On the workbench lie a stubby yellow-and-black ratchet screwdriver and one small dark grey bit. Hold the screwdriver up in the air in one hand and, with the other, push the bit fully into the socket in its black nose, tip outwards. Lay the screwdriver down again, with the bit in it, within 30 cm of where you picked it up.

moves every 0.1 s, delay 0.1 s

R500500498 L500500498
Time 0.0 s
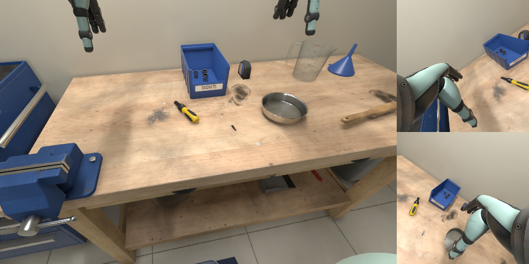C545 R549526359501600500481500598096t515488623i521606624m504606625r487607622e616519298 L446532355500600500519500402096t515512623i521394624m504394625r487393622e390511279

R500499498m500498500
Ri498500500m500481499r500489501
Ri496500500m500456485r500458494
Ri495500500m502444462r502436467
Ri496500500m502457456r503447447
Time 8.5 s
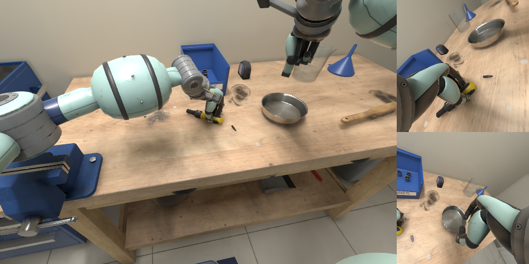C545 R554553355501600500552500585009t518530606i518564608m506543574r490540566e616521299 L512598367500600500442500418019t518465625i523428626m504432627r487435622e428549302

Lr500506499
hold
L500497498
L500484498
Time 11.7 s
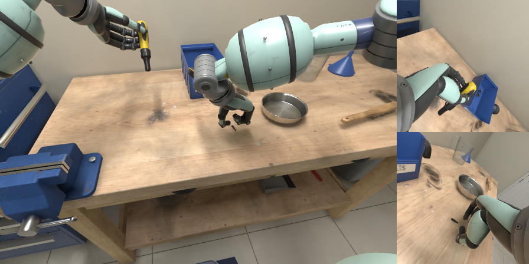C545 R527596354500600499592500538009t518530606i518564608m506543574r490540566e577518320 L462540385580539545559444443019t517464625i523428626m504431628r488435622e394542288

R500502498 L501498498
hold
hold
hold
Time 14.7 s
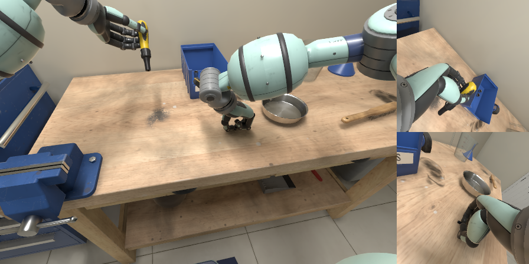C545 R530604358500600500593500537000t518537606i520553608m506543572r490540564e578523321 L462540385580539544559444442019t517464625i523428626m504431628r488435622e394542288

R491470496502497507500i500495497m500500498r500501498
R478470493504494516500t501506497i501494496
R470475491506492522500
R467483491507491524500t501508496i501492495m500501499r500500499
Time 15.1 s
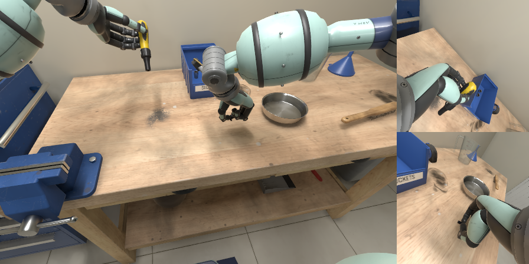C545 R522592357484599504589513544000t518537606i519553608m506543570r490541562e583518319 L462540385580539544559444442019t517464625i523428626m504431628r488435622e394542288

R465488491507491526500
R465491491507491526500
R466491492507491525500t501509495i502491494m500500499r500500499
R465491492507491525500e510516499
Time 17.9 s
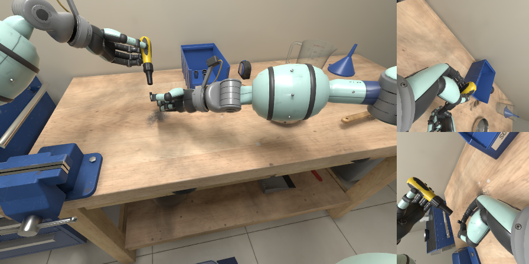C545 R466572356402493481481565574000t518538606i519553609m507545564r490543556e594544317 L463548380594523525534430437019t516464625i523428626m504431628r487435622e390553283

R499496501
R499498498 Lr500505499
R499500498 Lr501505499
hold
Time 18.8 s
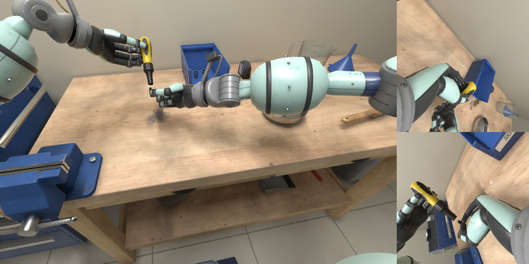C545 R466570358402492481480565573000t518538606i519553609m507545563r490543556e593540318 L463548380594523525534430437019t517464625i523428626m504431628r487437622e389552283

hold
hold
R499500496
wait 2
R500499497500498502500
R501498499500497502500
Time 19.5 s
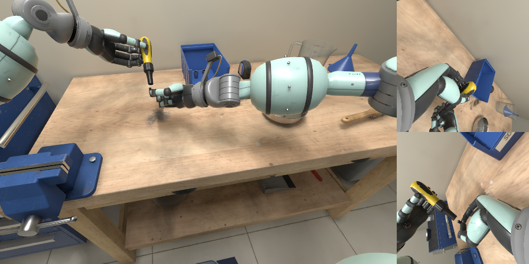C545 R466570358402492481480565573000t518538606i519553609m507545563r490544555e593540318 L463548380594523525534430437019t517464625i523428626m504431628r487437622e389552283

R501497500501498502500
R500497498
R500499497500499501500
hold
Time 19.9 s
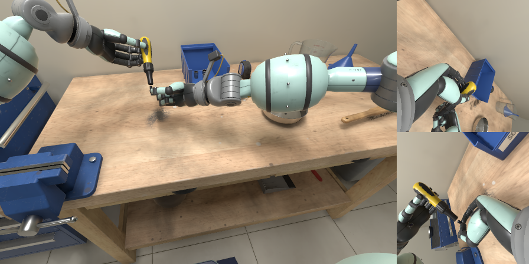C545 R466569359403490478476564573000t518538606i519553609m507545563r490544555e592537318 L463548380594523525534430437019t517464625i523428626m504431628r487437622e389552283

hold
hold
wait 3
R499499498
hold
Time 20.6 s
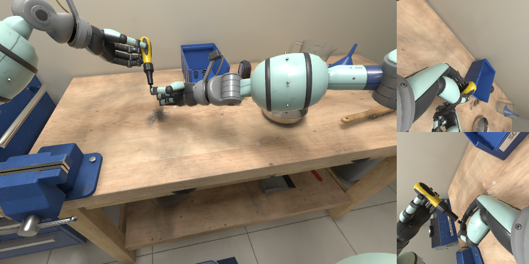C545 R466569359403489477475564573000t518538606i519553609m507545563r490544555e592536318 L463548380594523525534430437019t517464625i523428626m504431628r487437622e389552283

R500499499
R500499498
hold
R499500497
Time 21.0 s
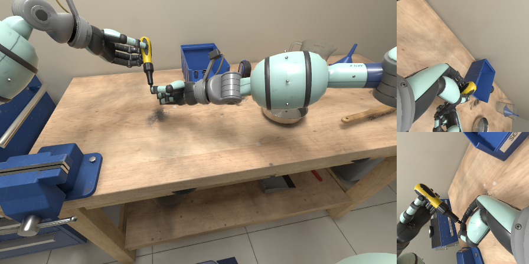C545 R466569360403489477475564573000t518538606i519553609m507545563r490544555e591535318 L463548380594523525534430437019t517464625i523428626m504431628r487437622e389552283

R498501498
R498501499
R499502498t503517491i505481483
R500501498 Lr501499500
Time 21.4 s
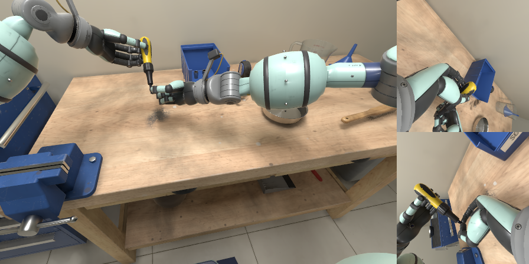C545 R466569360403489477475564573000t518538606i519553609m507545563r490544555e591535318 L463548380594523525534430437019t517464625i523429626m504431628r487437622e389552283

R499501498 Lr501498499
R499501499 Lr501498499
R499501498498500499500
R499500497495500498500 Lr500501500
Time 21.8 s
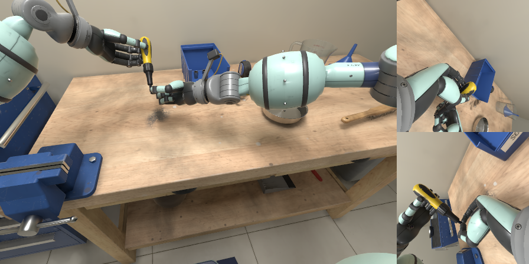C545 R466570361403489477475564573000t518538606i519553609m507545563r490544555e590535319 L463548380594523525534430437020t516464625i523429626m504431628r488435621e389552283

R500498497494499497500 Lr500503500
R500497497493499497500
R500496497493499497500
R500498496492499497500
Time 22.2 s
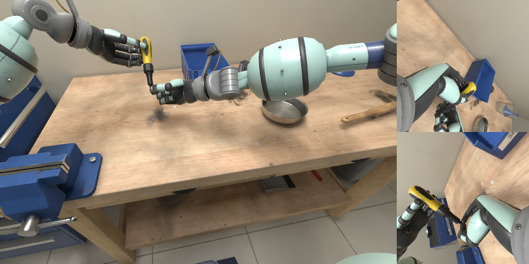C545 R466569361403491477477571567000t518538606i519553608m507545563r490544555e586524319 L463548380594523525534430437020t516464625i523429626m504431628r488435621e389552283

R501497496493499497500 Lr499502500
R501496497493500497500
R501496497494500497500 Lr499503500
R500497498
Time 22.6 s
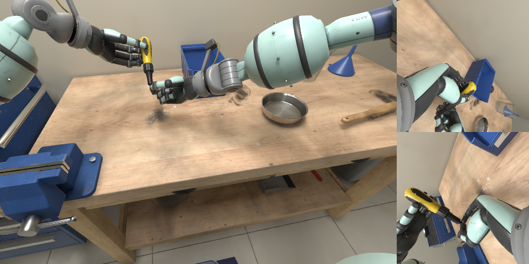C545 R466568360403492477480579558000t518538606i519553608m507545563r490544555e580511317 L463548380594523525534430437020t516464625i523428626m504431628r487436622e389552283

R500498499
R500499499 Lr501502500
hold
hold
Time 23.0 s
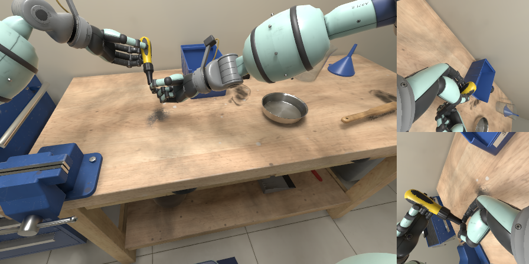C545 R466567361403493477481580556000t518538606i519553608m507545563r490544555e577507317 L463548380594523525534430437019t517464625i523428626m504431628r487436622e389552283

hold
Rt502509496i503489492
Rt500500501i500499500
Rt500499500i500501500
hold
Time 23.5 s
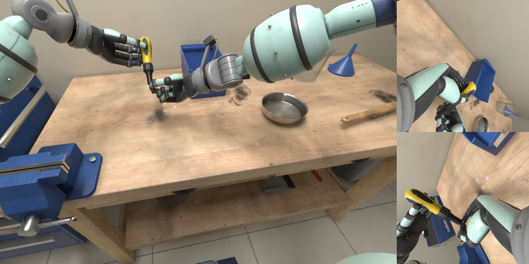C545 R466567361403493477481580556000t518538607i519553609m507545563r490544555e577507317 L463548380594523525534430437019t517464625i523428626m504431628r487436622e389552283

Rt500499499i500501499
Rt500498500i500501500
Rt500495500i499506500m500500501
Ri499508499m500499505r500498504
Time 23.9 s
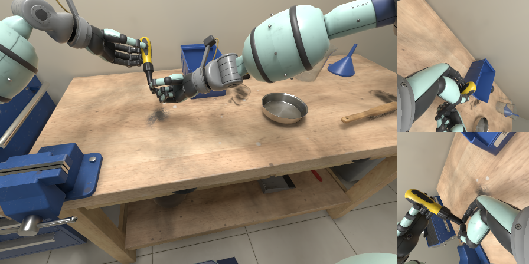C545 R466567361403493476481580556000t518536606i519555608m507545563r490544555e577507317 L463548380594523525534430437019t517464625i523428626m504431628r487436622e389552283

Rt500497500i499507499m500498507r500497506
Rt500500501i500502499m500498508r500499506
R501501496t500501500i500499500m500500506r500499506
R502505492m500501504r500499505
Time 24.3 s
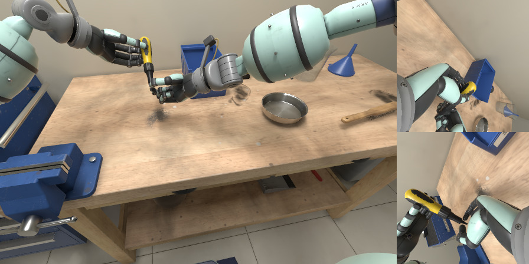C545 R466567360403493476481580556005t517533607i518562608m507542570r490541561e577507317 L463548380594523525534430437020t517464625i523429626m504431628r487436622e389552283

R502508490m500500502
R502510490m500500502
R499509493r500500501
R497509499
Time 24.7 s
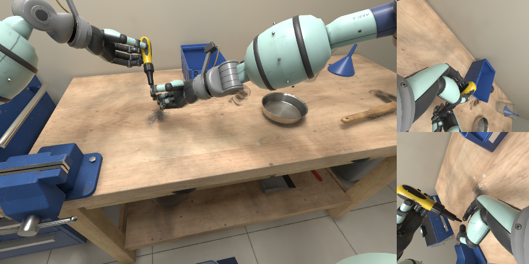C545 R467571357403493476481580556003t518534606i518561608m507543574r490540566e580511317 L463548380594523525534430437020t517464625i523429626m504431628r487436622e389552283

R497506502
hold
R500500498
hold
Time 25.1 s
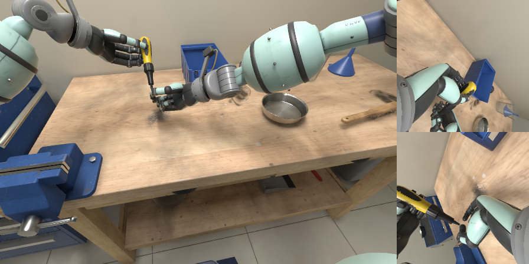C545 R466573358403493476481580556003t517534606i518561608m507543574r490540566e579513318 L463548380594523525534430437020t517464625i523429626m504431628r487436622e389552283

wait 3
R500499499
R501498502
R501498502
hold
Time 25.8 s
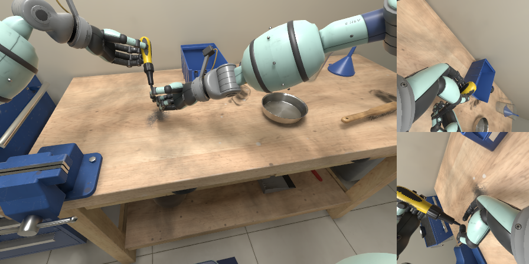C545 R466572359403493476481580556003t517534606i518561608m507543574r490540566e579512318 L463548380594523525534430437020t517464625i523429626m504431628r487436622e389552283

R500500498
hold
hold
hold
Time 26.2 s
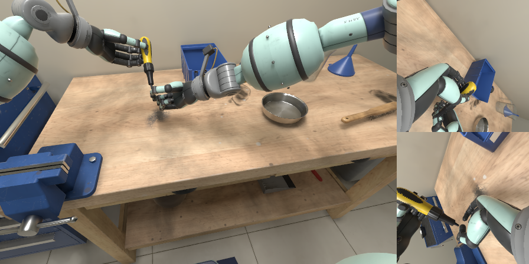C545 R466572360403493476481580556003t517534606i518561608m507543574r490540566e578512318 L463548380594523525534430437020t517464625i523429626m504431628r487436622e389552283

hold
hold
hold
hold
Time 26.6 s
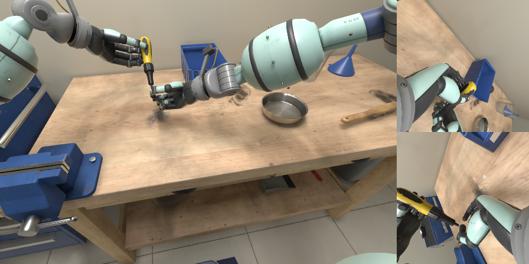C545 R466572360403493476481580556003t517534606i518561608m507543574r490540566e578512318 L463548380594523525534430437020t517464625i523429626m504431628r487436622e389552283

hold
hold
hold
hold
hold
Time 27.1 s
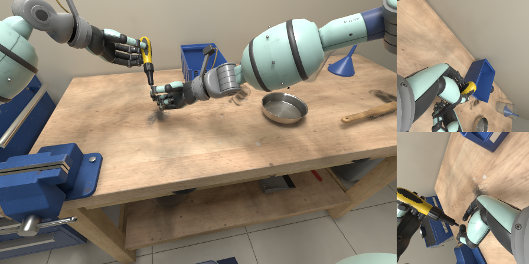C545 R466572360403493476481580556003t517534606i518561608m507543574r490540566e578512318 L463548380594523525534430437020t517464625i523429626m504431628r487436622e389552283

hold
hold
hold
hold
hold
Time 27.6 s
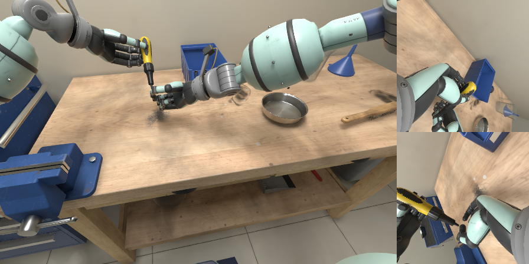C545 R466572360403493476481580556003t517534606i518561608m507543574r490540566e578512318 L463548380594523525534430437020t517464625i523429626m504431628r487436622e389552283

hold
hold
hold
hold
hold
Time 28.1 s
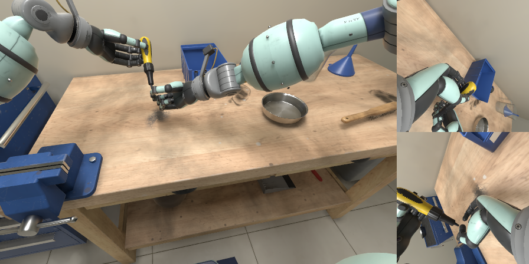C545 R466572360403493476481580556003t517534606i518561608m507543574r490540566e578512318 L463548380594523525534430437020t517464625i523429626m504431628r487436622e389552283

hold
hold
hold
hold
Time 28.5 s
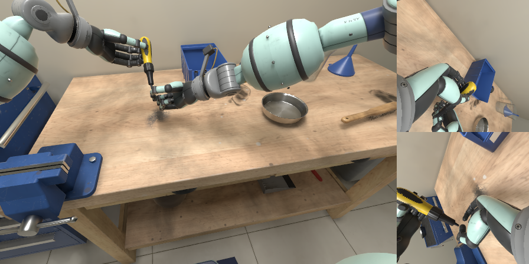C545 R466572360403493476481580556003t517534606i518561608m507543574r490540566e578512318 L463548380594523525534430437020t517464625i523429626m504431628r487436622e389552283

hold
hold
hold
hold
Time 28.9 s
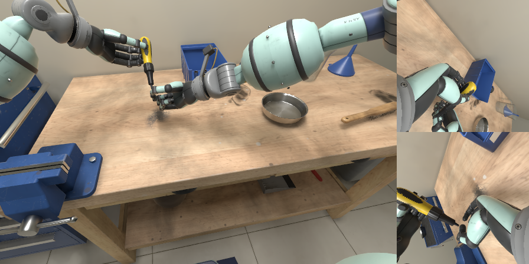C545 R466572360403493476481580556003t517534606i518561608m507543574r490540566e578512318 L463548380594523525534430437020t517464625i523429626m504431628r487436622e389552283

hold
hold
hold
hold
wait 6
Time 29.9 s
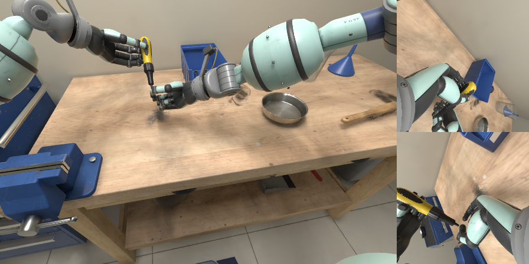C545 R466572360403493476481580556003t517534606i518561608m507543574r490540566e578512318 L463548380594523525534430437020t517464625i523429626m504431628r487436622e389552283

hold
hold
hold
hold
hold
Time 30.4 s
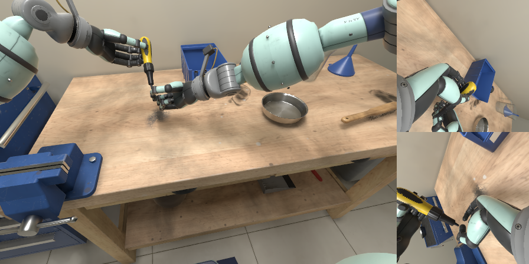C545 R466572360403493476481580556003t517534606i518561608m507543574r490540566e578512318 L463548380594523525534430437020t517464625i523429626m504431628r487436622e389552283

hold
R501499499
R501499500
R501498500
hold
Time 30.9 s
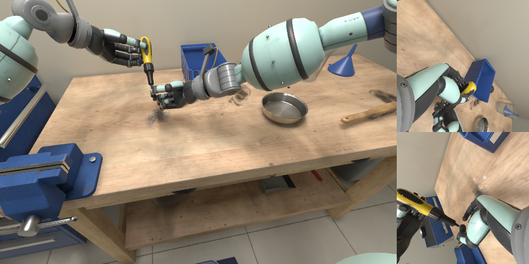C545 R466572360403493477481580556003t517534606i518561608m507543574r490540566e578512318 L463548380594523525534430437020t517464625i523429626m504431628r487436622e389552283

hold
R500500498
R500499499
hold
hold
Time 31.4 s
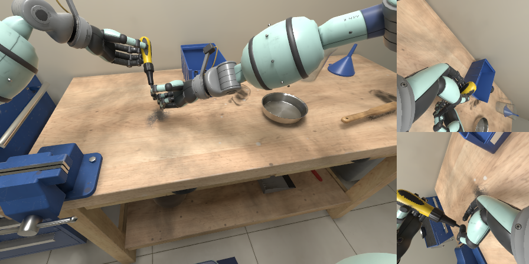C545 R466572361403493476481580556003t517534606i518561608m507543574r490540566e578511318 L463548380594523525534430437019t517464625i523429626m504431628r487436622e389552283

hold
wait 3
R502507490
R506513483
R519516482499498502500
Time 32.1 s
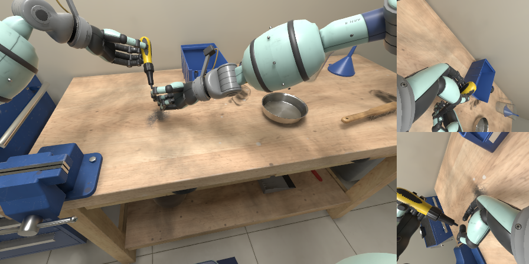C545 R467574358403494476481580556003t517534606i518561608m507543574r490540566e579512318 L463548380594523525534430437020t517464625i523429626m504431628r487436622e390552283

R533512487499496505500 L501499498500500501500
R542506494499495506500e519508495 L503504496498501506500
R547500501499494506500e517504494 L505510495496501513500
R548497504499494506500e515504494 L508515494495502519500
